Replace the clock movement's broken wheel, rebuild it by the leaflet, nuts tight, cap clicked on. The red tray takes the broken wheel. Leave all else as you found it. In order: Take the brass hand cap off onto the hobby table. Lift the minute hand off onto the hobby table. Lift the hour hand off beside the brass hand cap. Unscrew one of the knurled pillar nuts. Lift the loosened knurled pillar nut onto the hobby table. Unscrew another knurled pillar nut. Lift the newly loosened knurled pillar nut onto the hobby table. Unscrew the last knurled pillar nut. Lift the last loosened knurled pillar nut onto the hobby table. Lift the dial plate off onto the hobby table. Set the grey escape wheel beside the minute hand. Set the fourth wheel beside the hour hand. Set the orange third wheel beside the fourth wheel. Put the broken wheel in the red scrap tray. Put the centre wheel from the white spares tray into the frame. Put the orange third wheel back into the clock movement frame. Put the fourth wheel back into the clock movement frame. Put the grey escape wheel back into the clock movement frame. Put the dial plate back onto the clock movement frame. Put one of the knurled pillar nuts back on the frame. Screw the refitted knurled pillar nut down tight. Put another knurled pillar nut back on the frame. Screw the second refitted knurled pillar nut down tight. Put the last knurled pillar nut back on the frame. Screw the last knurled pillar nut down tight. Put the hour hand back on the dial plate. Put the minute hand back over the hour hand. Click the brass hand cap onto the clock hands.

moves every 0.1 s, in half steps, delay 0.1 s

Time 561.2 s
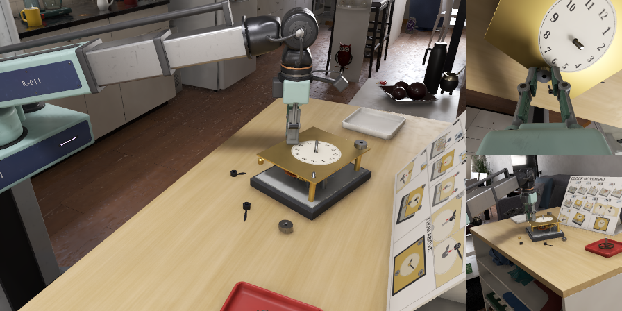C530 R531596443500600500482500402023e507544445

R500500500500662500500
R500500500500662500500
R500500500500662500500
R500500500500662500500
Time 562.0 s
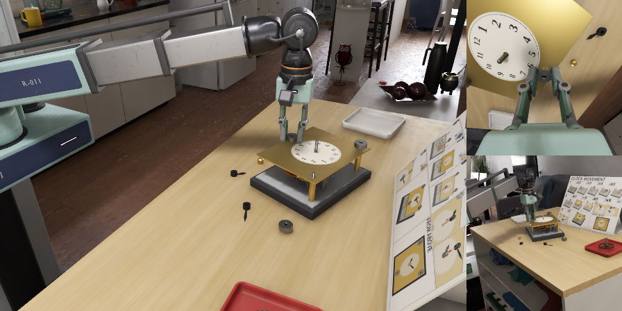C530 R531596443500600500404500529023e507544446

R500500500500662500500
R500500500500654500511
R500500500500614500500
hold
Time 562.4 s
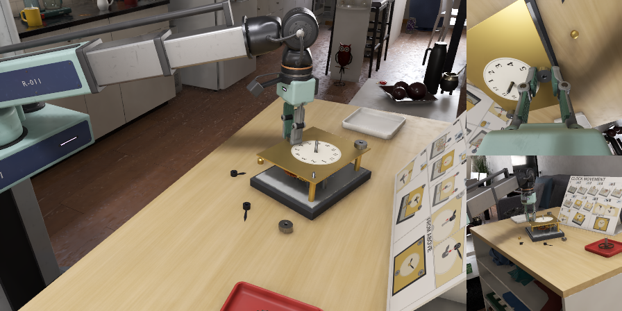C530 R531596443500600500463500593023e507544446

hold
hold
hold
hold
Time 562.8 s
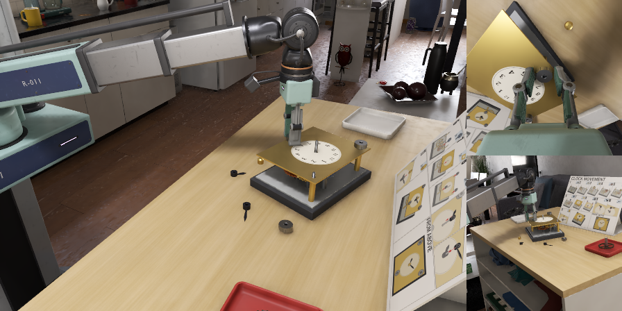C530 R531596443500600500490500599034e507544446

hold
R500500500500450500500
R500500500500400500500
R500500500500362500500
R500500500500346500500
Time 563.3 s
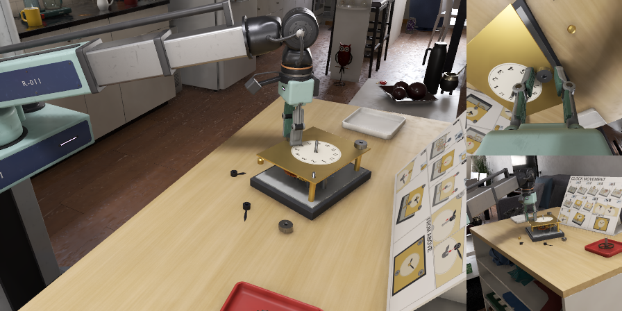C530 R531596443500600500478500597034e507544446

R500500500500340500500
R500500500500338500500
R500500500500338500500
R500500500500338500500
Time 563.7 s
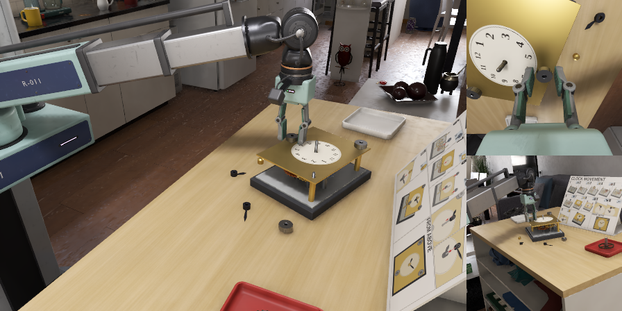C530 R531596443500600500408500539034e507544446

R500500500500338500500
R500500500500338500500
R500500500500338500500
R500500500500336500500
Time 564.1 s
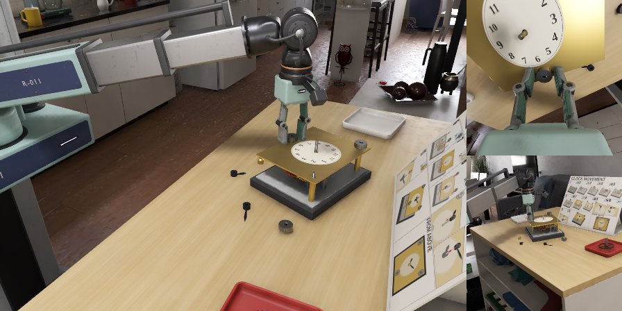C530 R531596443500600500412500452034e506544446

R500500500500336500500
R500500500498336501500
R500500500498338501500
R501500502498338501500
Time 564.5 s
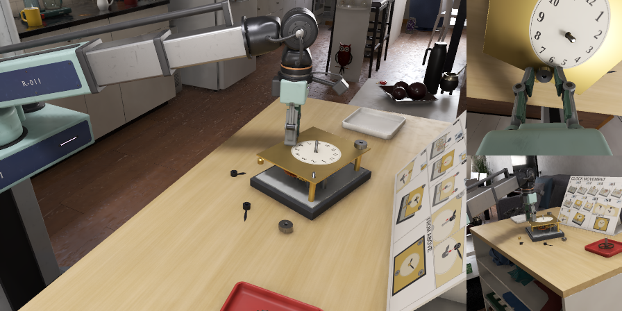C530 R531596443500600500483500401034e506544445

R501500502500338500500
R500500500500338500500
R500500500500338500500
R500500500500338500500
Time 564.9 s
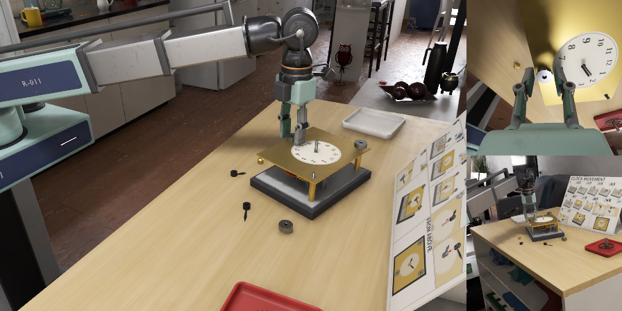C530 R531596443500600500566500425034e507544446

R500500500500336500500
R500500500500344500466
R500500500500386500500
hold
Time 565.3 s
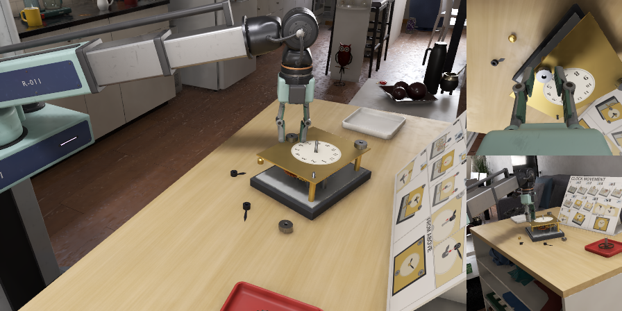C530 R531596443500600500600500494034e507544446

hold
R500500500500500500500
R500502500500546500500
R500502500500596500500
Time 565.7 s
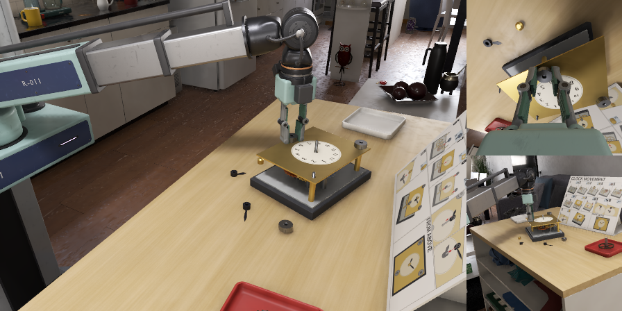C530 R531596443500600500595500531023e507544446

R500502500500636500500
R500502500500654500500
R500502500500660500500
R500502500500662500500
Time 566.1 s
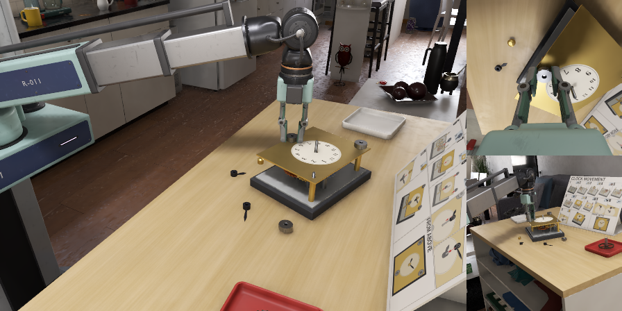C530 R531596443500600500596500470023e507544446

R500502500500662500500
R500502500500662500500
R500502500500662500500
R500502500500662500500
